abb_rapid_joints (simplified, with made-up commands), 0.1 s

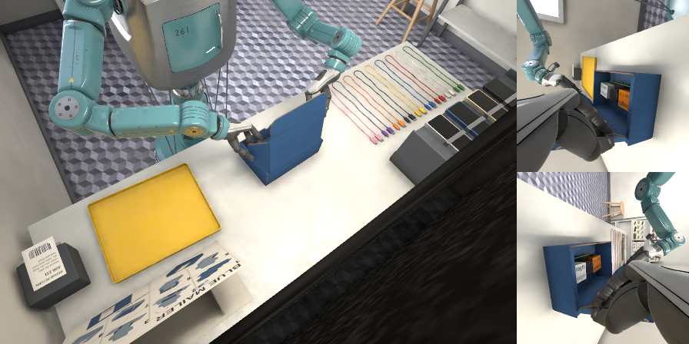R joints 69 40 -69 101 77 -45 -69, 559 -76 137, 63 14 -77, -27 96 -5, 1, tips 14 36 122, 21 47 123, 4 56 122. L joints 40 32 -17 97 75 -79 -97, 562 193 136, 62 -16 -77, 31 95 5, 0, tips 14 -36 122, 19 -48 123, 5 -55 122. Torso joints 265. Base. Camera 928 -397 890, -36 34 -87, 61 79 6
T_ROB_R: MoveAbsJ [69.3,40.1,-68.9,100.8,77.2,-45.4,-68.6], v10, fine, tool0;
T_ROB_R: g_MoveTo 0.6;
T_ROB_R: Set_thumb [14.3,36.2,122.1];
T_ROB_R: Set_index [21.0,47.4,122.8];
T_ROB_R: Set_middle [4.2,56.1,121.8];
T_ROB_L: MoveAbsJ [40.4,32.0,-17.2,97.2,74.8,-78.9,-96.9], v10, fine, tool0;
T_ROB_L: g_MoveTo 0.1;
T_ROB_L: Set_thumb [13.6,-36.5,122.4];
T_ROB_L: Set_index [18.6,-48.0,122.9];
T_ROB_L: Set_middle [4.7,-55.3,121.8];
Set_torso [265.5];
Set_base [0.0,0.0,0.0];

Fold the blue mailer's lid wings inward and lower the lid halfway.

T_ROB_R: MoveAbsJ [61.7,41.6,-67.1,107.5,61.9,-35.5,-55.5], v400, fine, tool0;
T_ROB_R: g_MoveTo 0.0;
T_ROB_R: Set_thumb [18.3,58.2,114.1];
T_ROB_R: Set_index [19.0,32.4,115.8];
T_ROB_R: Set_middle [4.2,52.1,121.7];
T_ROB_L: MoveAbsJ [30.9,30.6,-12.7,104.1,73.6,-69.4,-94.8], v400, fine, tool0;
T_ROB_L: g_MoveTo 0.0;
T_ROB_L: Set_thumb [18.6,-59.5,113.4];
T_ROB_L: Set_index [19.6,-32.0,115.9];
T_ROB_L: Set_middle [4.7,-55.0,122.5];
Set_base [0.0,0.1,0.0];
